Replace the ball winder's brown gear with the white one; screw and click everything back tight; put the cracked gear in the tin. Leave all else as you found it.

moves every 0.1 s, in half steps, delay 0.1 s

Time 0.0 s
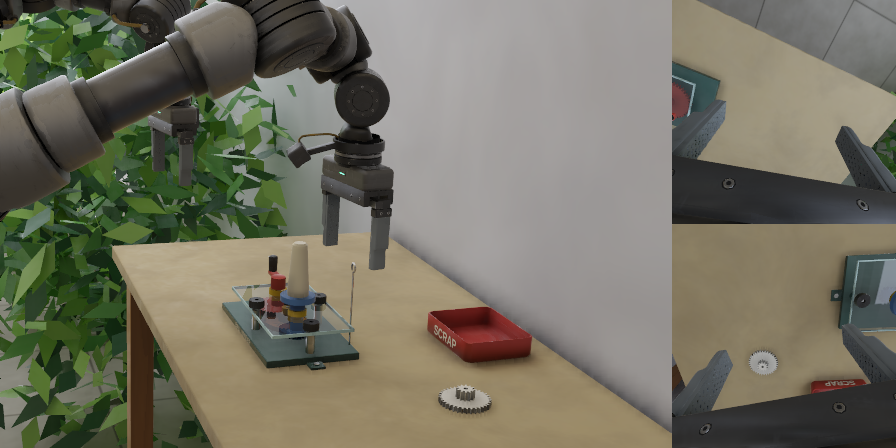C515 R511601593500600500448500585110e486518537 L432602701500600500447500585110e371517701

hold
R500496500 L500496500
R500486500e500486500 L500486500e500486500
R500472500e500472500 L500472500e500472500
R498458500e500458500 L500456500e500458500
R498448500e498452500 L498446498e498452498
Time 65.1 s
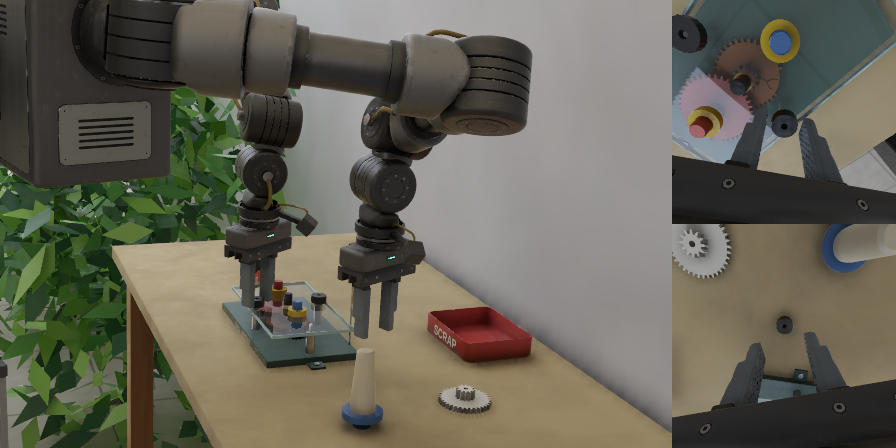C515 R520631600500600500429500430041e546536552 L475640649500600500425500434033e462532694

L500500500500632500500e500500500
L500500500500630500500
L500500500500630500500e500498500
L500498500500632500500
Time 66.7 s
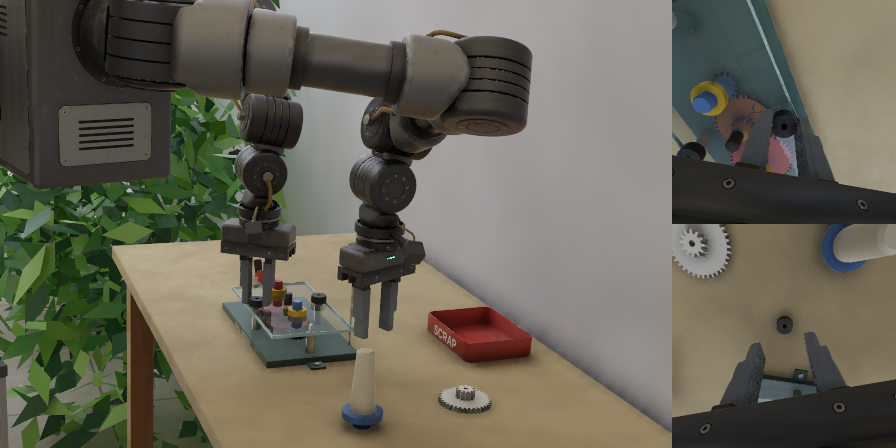C515 R520631600500600501429500430041e546536552 L475640649500600500400500502023e460536697

L500498500500368500500
L500498500500368500500
L500498500500368500500e491524509
L502498500500368500500
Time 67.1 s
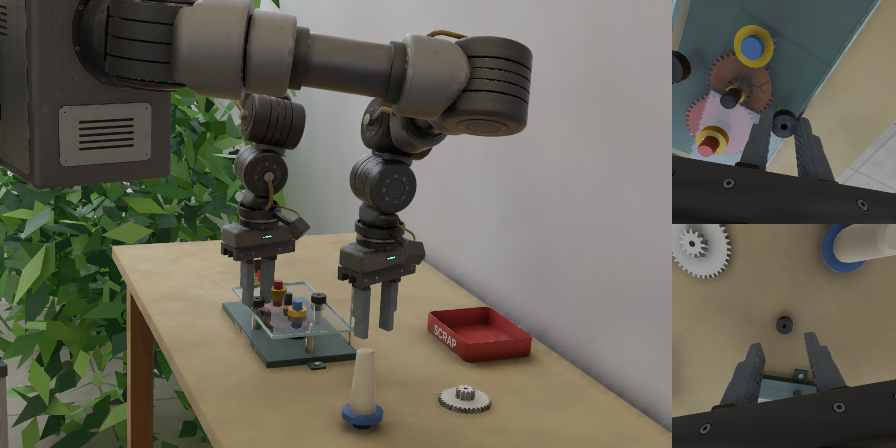C515 R520631600500600501429500430041e546536552 L475640649500600500428500430023e459540699

L502498500500370500500
L502498500500370500500e495510505
L502498500500370498500e500498502
L502498500500370498500
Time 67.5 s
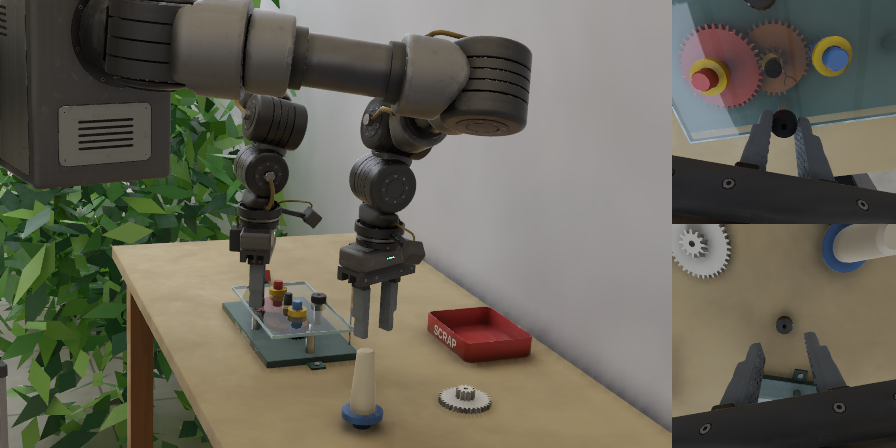C515 R520631600500600501429500430041e546536552 L475640649500600500509500400023e457544700

L502498500500370500500e502494498
L502498500500368500500
L502498500500370498500e500498502
L502498500500370498500e502494498
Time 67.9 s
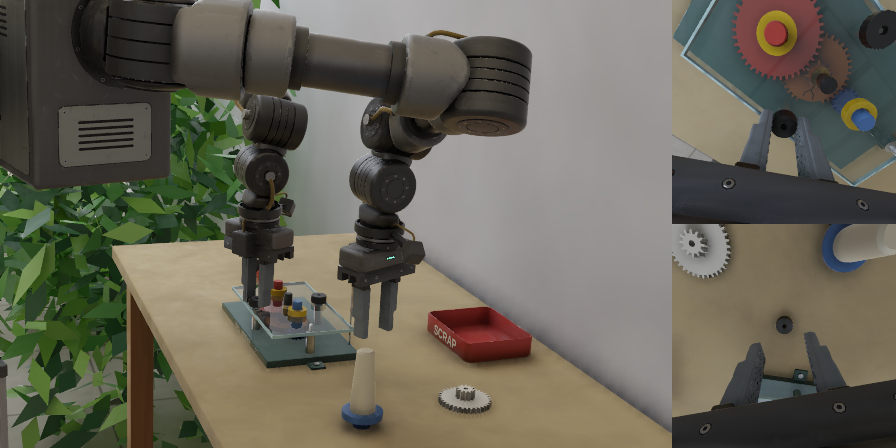C515 R520631600500600501429500430041e546536552 L475640649500600500583500445023e457544700

L502498500500370500500
L500498500500368500500e502494498
L500498500500370500500e503496496
L500498500500370500500e500498500
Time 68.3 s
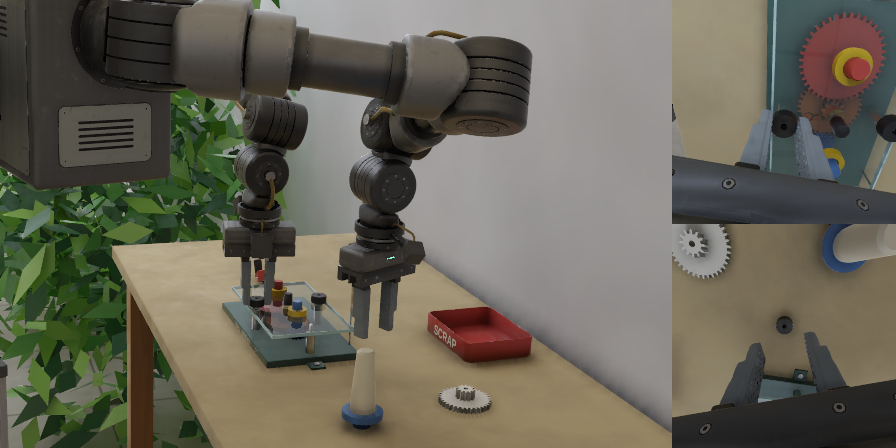C515 R520631600500600501429500430041e546536552 L475640649500600500595500531023e457545700

L500498500500370500500e503496496
L500498500500370500500
L500498500500370500500e496512501
L500498500500396500500
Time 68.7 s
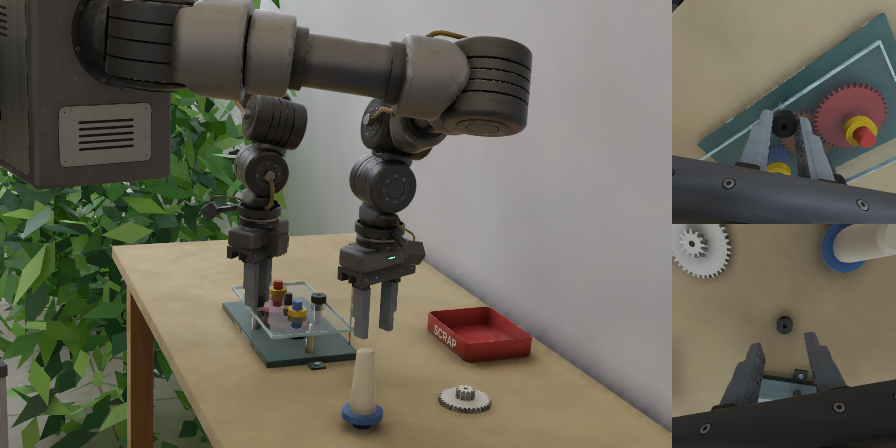C515 R520631600500600500429500430041e546536552 L475639649500600500526500597023e456546701

L500500500500444500500
hold
hold
hold
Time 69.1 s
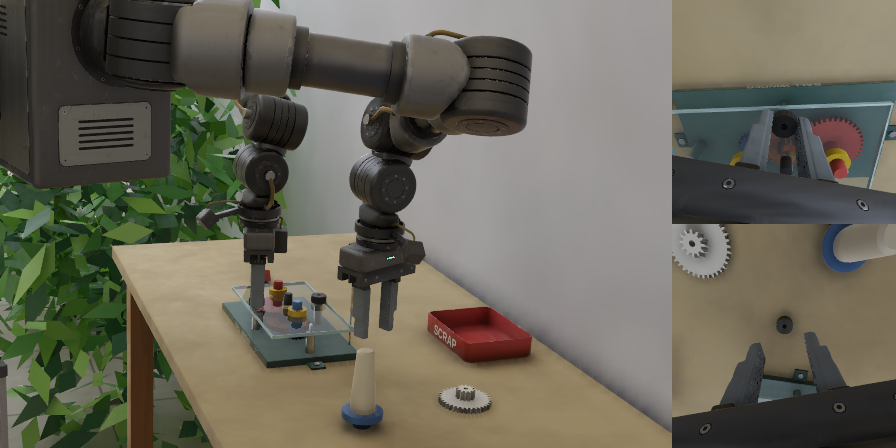C515 R520631600500600500429500430041e546536552 L475639649500600500490500600023e456547701

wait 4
L500502500500500500510
hold
hold
hold
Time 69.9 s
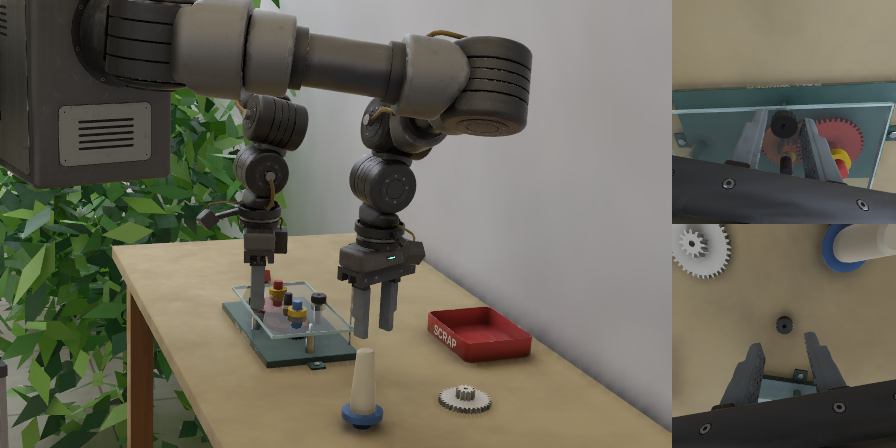C515 R520631600500600500429500430041e546536552 L475640649500600500490500600033e456547701

L500498500500526500500
L500498500500574500500
L500500500500612500500e511476491
L498500500500626500500
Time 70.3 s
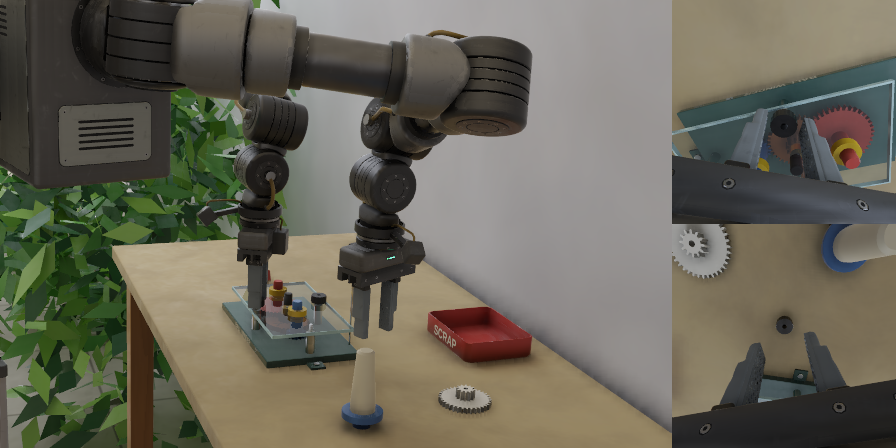C515 R520631600500600500429500430041e546536552 L475640649500600500532500595033e457545700

L500500500500630500500
L500498498500630500500e512470490
L500500500500630500500
L498500500500630500500
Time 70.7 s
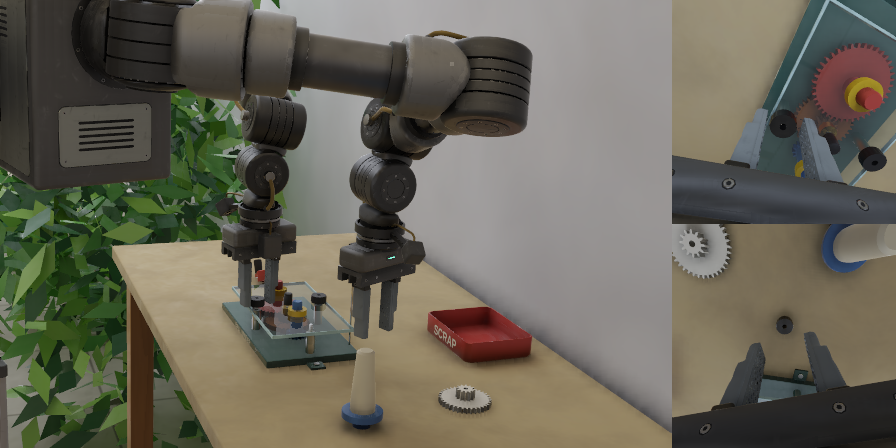C515 R520631600500600501429500430041e546536552 L475640649500600500594500535033e459539698

L498500500500630500500e512468486
L500498500500630500500
L500498502500632500500
L498500500500632500500
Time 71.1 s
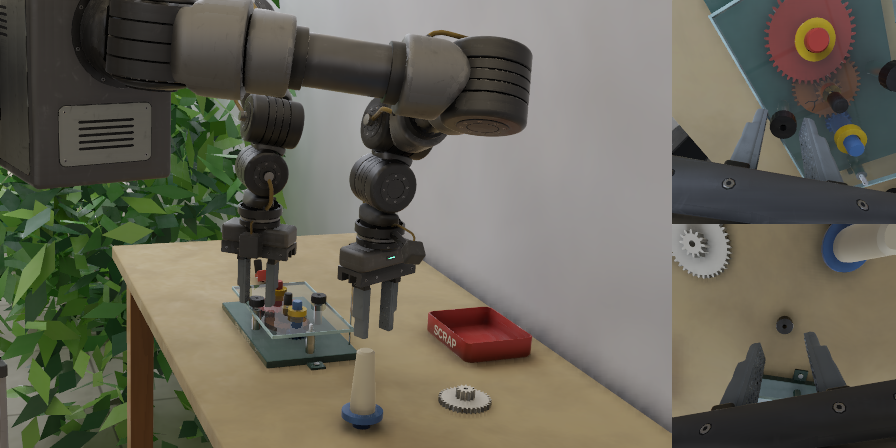C515 R520631600500600501429500430041e546536552 L475640649500600500586500450033e461533695

L500500500500632500500e505486493
L500500500500632500500
L500500500498630500500e497502506
L500500500500630500500
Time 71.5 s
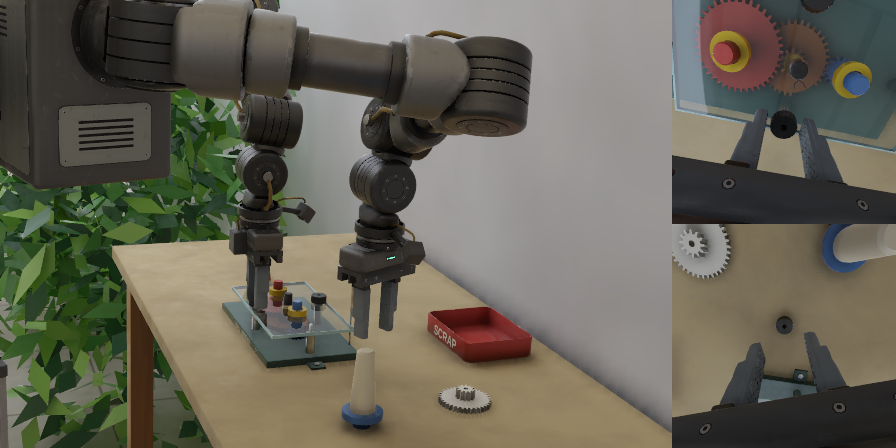C515 R520631600500600500429500430041e546536552 L475640648500600500525500403033e462531694

L500500500500630500500e497506506
L500498500500630500500
L500500500500630500500e500498500
L500500500500630500500e497504506
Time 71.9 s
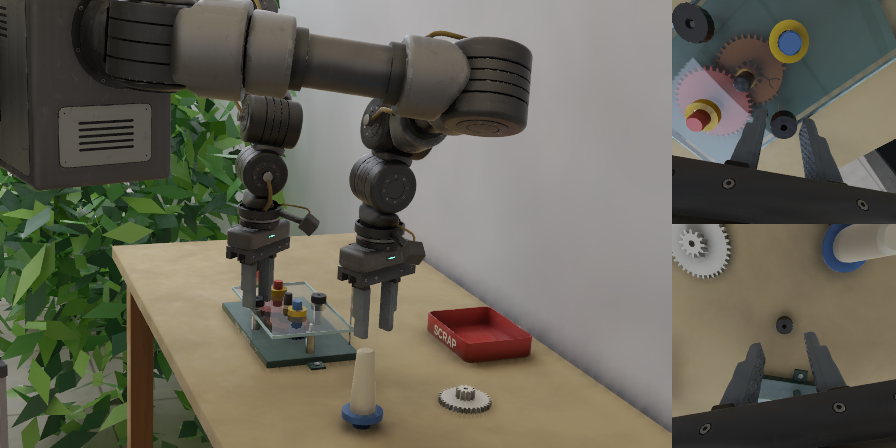C515 R520631600500600500429500430041e546536552 L475640648500600500441500420033e462531694

L498500500500630500500
L500500502500628500500e497504506
L500500500500630500500
L500500500500630500500e497504506
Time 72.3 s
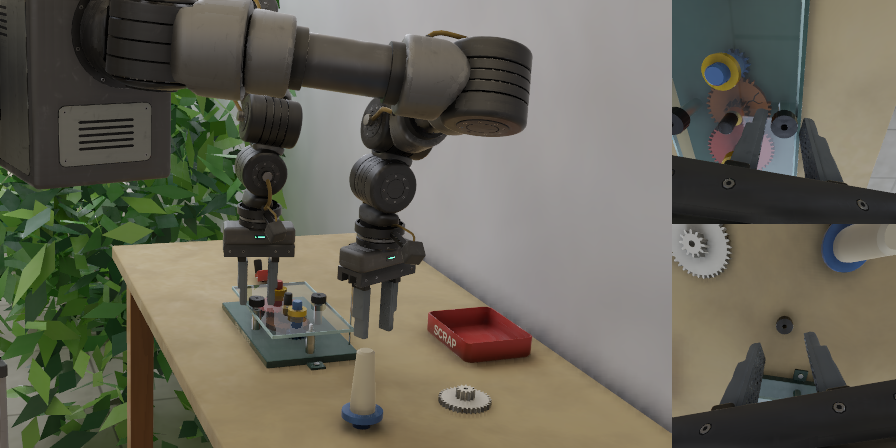C515 R520631600500600500429500430041e546536552 L475640649500600500400500495033e462531694

L500498500500632500500
L500500500500632500500
L500500500500606500467
L498500498500556500500
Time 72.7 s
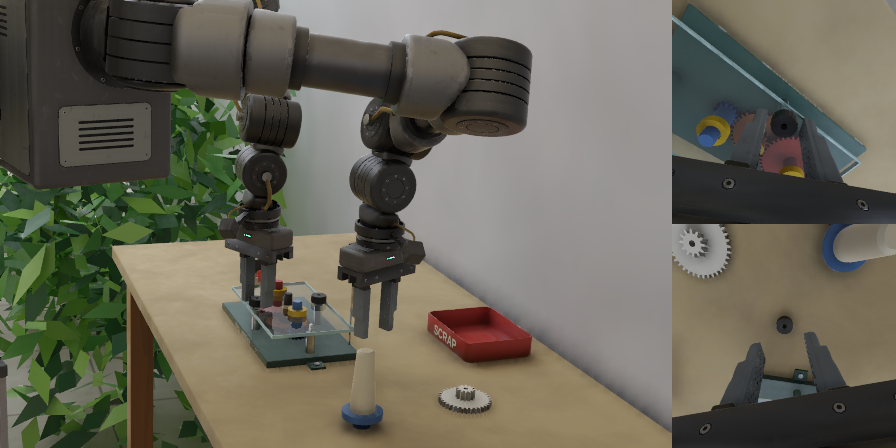C515 R520631600500600500429500430041e546536552 L475640649501600500438500579033e463529693

hold
L500500500
hold
hold
L500500500500474500500
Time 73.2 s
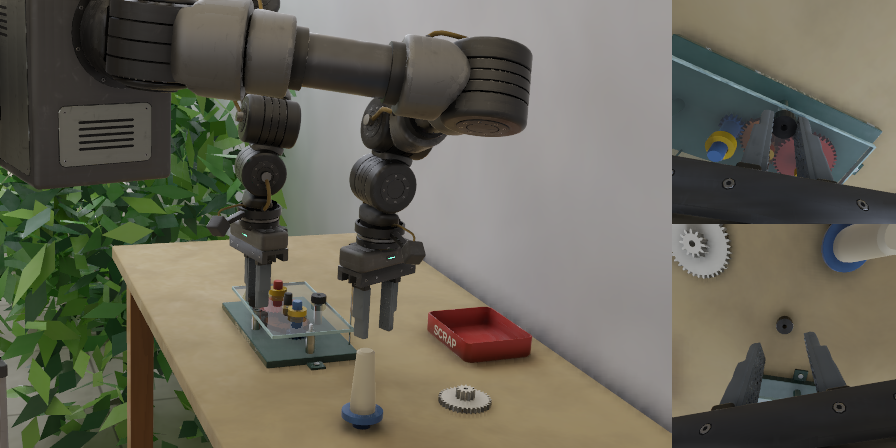C515 R520631600500600500429500430041e546536552 L475640649501600500445500583022e463529692

L500500500500426500500
L500498500500388500500
L500498500498374500500
L500498500498370500500
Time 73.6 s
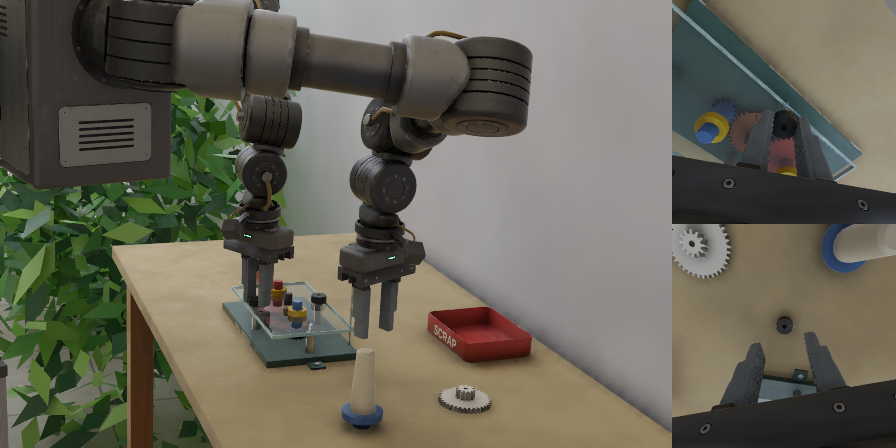C515 R520631600500600500429500430041e546536552 L475640649500600500410500544022e461533695

L500498500500368500500
L500498500500368500500
L500498500500370500500
L500498500500370500500e490524511
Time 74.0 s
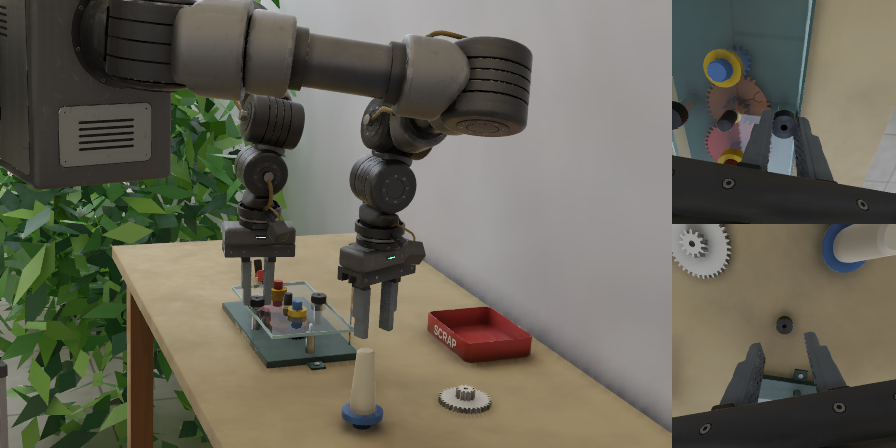C515 R520631600500600501429500430041e546536552 L475640649500600500409500458022e459539698

L500498500500370500500
L500498500500370500500
L500498500500368498500
L500498500500368498500e498504502
